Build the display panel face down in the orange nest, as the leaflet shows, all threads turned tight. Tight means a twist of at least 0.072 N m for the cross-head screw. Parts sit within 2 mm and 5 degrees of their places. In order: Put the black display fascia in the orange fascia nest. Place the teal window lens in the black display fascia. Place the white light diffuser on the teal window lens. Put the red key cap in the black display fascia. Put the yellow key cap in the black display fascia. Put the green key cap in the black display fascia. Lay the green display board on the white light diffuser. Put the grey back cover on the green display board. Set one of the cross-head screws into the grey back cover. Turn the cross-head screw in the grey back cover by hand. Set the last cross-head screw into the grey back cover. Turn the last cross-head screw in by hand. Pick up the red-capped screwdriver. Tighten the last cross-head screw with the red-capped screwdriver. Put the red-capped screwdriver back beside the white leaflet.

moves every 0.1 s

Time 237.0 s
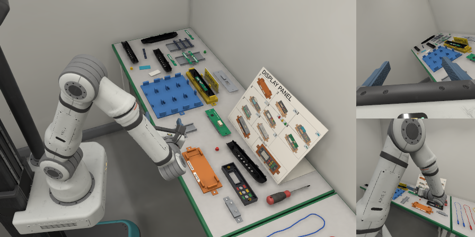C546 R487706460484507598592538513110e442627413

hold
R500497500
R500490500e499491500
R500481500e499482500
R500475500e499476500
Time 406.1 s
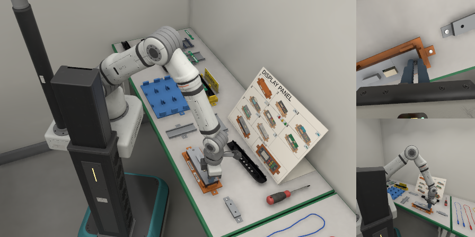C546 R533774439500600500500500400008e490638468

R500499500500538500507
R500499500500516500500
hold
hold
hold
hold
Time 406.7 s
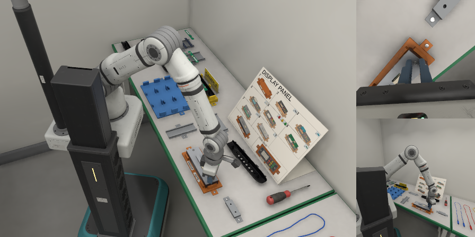C546 R533773439500600500467500406015e489638468

R500500500500476500500
R500500500500452500500
R500500500500440500500
R500500500500439500500
R500500500500438500500
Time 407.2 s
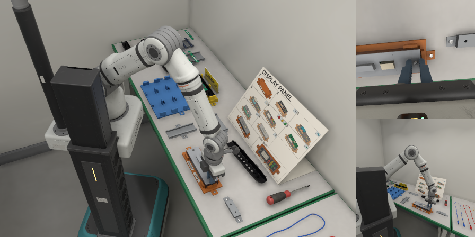C546 R533774439500600500549500413015e489638468

R500500500500438500500
R500500501500439500500
R500500501500439500500
R500500500500438500500
R500500500500438500500
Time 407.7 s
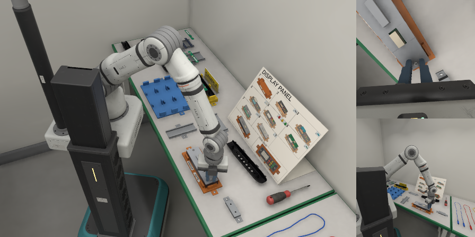C546 R533774439500600500600500503015e489638468

R500500500500439500500
R500500500500439500500
R500500500500438500500
R500500500500438501500
R500500500500439501500
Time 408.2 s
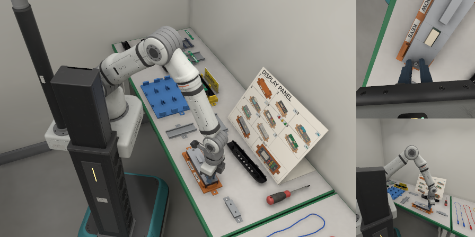C546 R533774439499600500545500589015e490638468

R500500500500443500485
R500500500500463500500
R500500500500484500500
hold
hold
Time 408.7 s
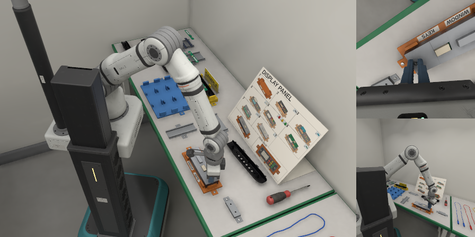C546 R534774439500600500502500600008e490638468

hold
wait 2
R500500501500524500500
R500500501500548500500
R500500500500560500500
R500500500500561500500
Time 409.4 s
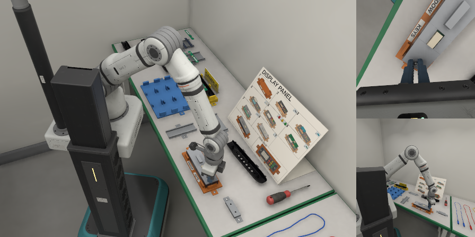C546 R534774440500600500552500585008e490638468

R500500500500561500500
R500500500500561500500
R500500500500561500500
R500500500500561500500
R500500500500561500500
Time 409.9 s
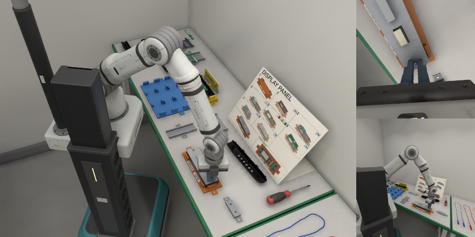C546 R534774439500600500600500495008e490638468

R500500500500561500500
R500500500500561500500
R500500500500561500500
R500500500500561500500
R500500500500561500500
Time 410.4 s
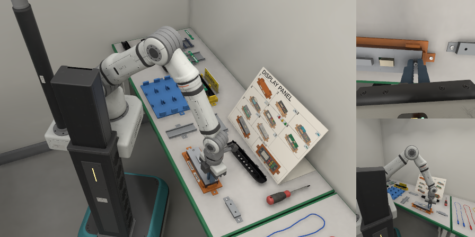C546 R534774439500600500544500410008e490638468

R500500501500561500500
R499500501500557500510
R499500501500538500506
hold
R500500500500503500500
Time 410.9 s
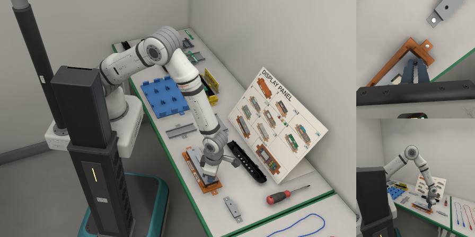C546 R533774439500600500469500405008e489638468

hold
hold
hold
hold
hold
R500497500
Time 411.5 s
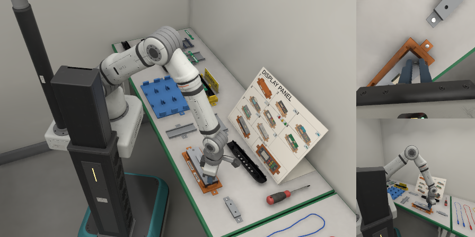C546 R533774439500600500469500405014e489638468

R501492500
R504485500501499499500
R510479500503497497500
R522478499506493493500
R534480498509489488536
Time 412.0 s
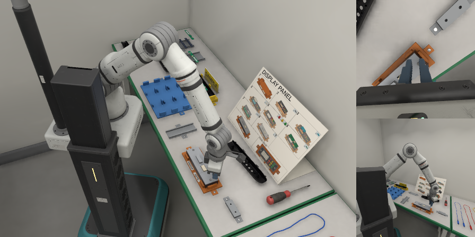C546 R540765439506600506476507403014e487635469

R543485497511486484500
R548489496512484481500
R551493495511484478500
R551497493509485476500
R550502490507487473500
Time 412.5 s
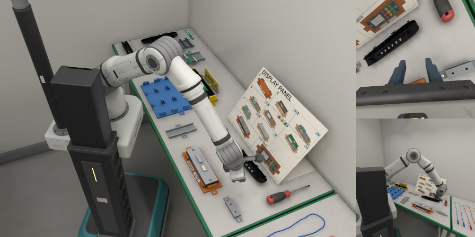C546 R564761437536589529509528404045e489643462

R549507487505489471500
R547511482502491470500
R545514479499491469500
R541516476495492468500
R537516475493494469500
